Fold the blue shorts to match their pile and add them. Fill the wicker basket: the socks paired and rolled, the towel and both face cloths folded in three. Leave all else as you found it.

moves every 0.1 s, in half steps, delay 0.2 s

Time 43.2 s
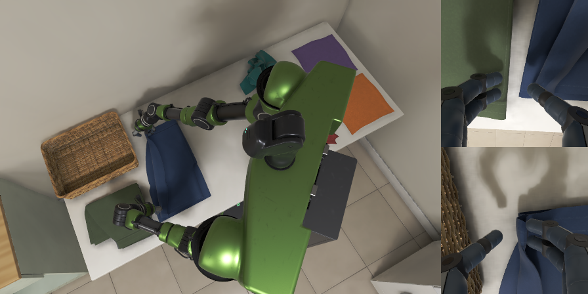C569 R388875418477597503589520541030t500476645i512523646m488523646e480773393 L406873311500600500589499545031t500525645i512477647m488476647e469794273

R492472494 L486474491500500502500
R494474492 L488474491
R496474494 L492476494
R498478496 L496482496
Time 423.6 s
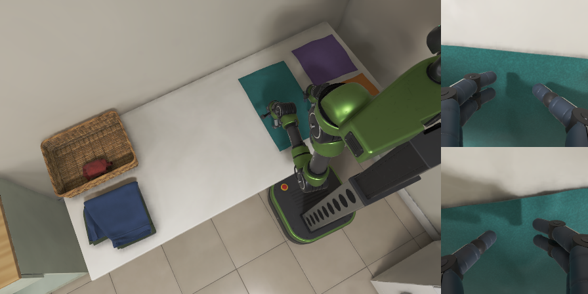C569 R607876456501600499538499408046t500468646i512531647m488531647e687809396 L558876434500600499457501590045t500532646i512469647m488469647e584807336

R500520498 L500518496
hold
L500504496
Lm500501500
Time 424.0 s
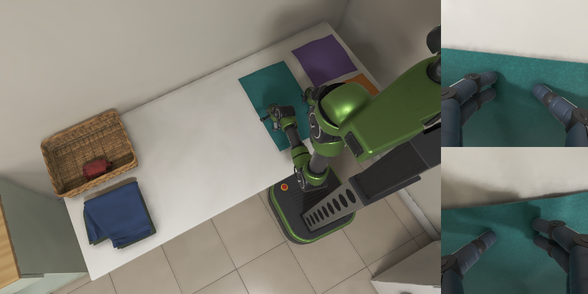C569 R607881456501600498540498408045t500469645i512531647m488531647e686809397 L558881434501600499456502590045t500531645i512469647m488469647e584807336

hold
Rt500504500i500496500m500496500 Lt500496500i500504500m500504500
Rt500505500i500495500m500495500 Lt500495500i500505500m500505500
Ri500495500m500495500 Li500505500m500505500
Rt500505500i500495500m500495500 Lt500495500i500505500m500505500
Rt500505500i500495500m500495500 Lt500495500i500505500m500505500
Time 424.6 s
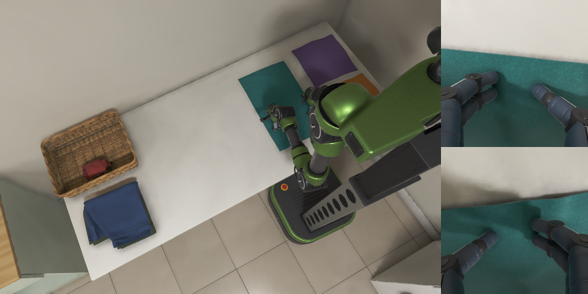C569 R607882456500600499540499408041t500471645i512528647m488528647e686809397 L558882434500600499456501590041t500529645i512472647m488472647e584807336

Ri500495500m500495500 Lt500495500i500505500m500505500
Rt500504500i500495500m500495500 Lt500495500i500505500m500505500
Rt500504500i500495500m500495500 Lt500495500i500505500m500505500
Rt500504500i500495500m500495500 Lt500496500i500505500m500505500
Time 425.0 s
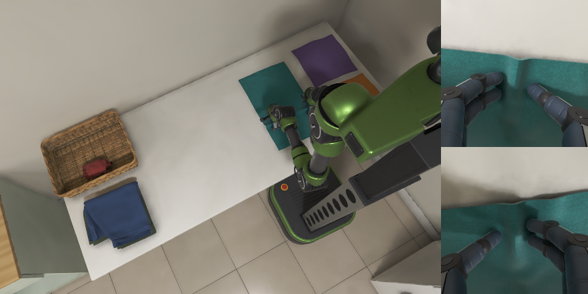C569 R607882456500600499540498408030t500476645i512523647m488523647e686809397 L558882434500600499456501590030t500524645i512477647m488477647e584807336

Rt500504500i500495500m500495500 Lt500496500i500505500m500505500
Rt500504500i500495500m500495500 Lt500496500i500505500m500505500
Rt500504500i500495500m500495500 Lt500496500i500505500m500505500
Rt500504500i500495500m500495500 Lt500496500i500505500m500505500
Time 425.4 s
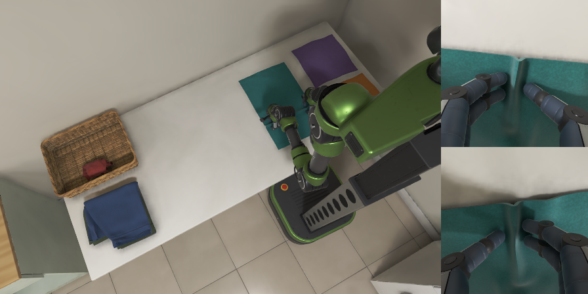C569 R607882456500600498540498408021t500480645i512518647m488518647e686809397 L558882434500600499456501590020t500520645i512483647m488482647e584807336

Rt500504500i500495500m500495500 Lt500496500i500505500m500505500
Rt500504500i500495500m500495500 Lt500496500i500505500m500505500
Rt500504500i500495500m500495500 Lt500496500i500505500m500505500
Rt500504500i500495500m500495500 Lt500496500i500505500m500505500
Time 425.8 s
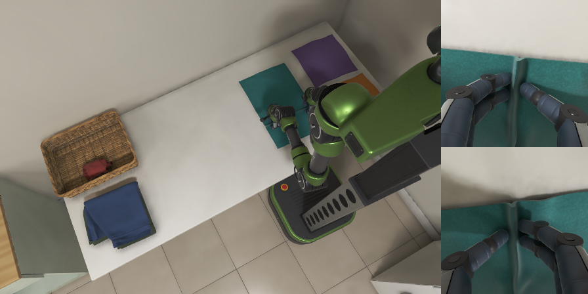C569 R607882456501600498540498408011t500484645i512512647m488512647e686809397 L558882434501600499456501590010t500515645i512488647m488487647e584807336

Rt500504500i500495500m500495500 Lt500496500i500505500m500506500
Rt500505500i500494500m500495500 Lt500495500i500506500m500506500
Rt500501500i500494500m500494500 Lt500495500i500506499m500507499
Ri500493499m500493499 Lt500499500i500507499m500508499
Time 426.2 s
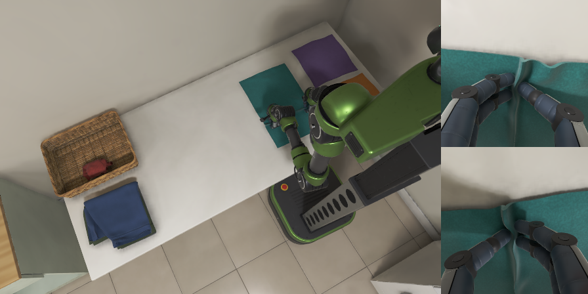C569 R607881456500600498540498408004t500487646i512508647m488508647e686809397 L558881433501600499456501590003t500512646i512492647m488491647e584807336

Rt500508497i500493497m500493497 Lt500492497i500507497m500508497
Rt500521490i500484492m500485492 Lt500479489i500517491m500517491
Rt500531482i500476486m500477486 L500506500t500469481i500525486m500525485
Rt500533480i500475485m500475485 Lt500467479i500526485m500526484
Ri500475485
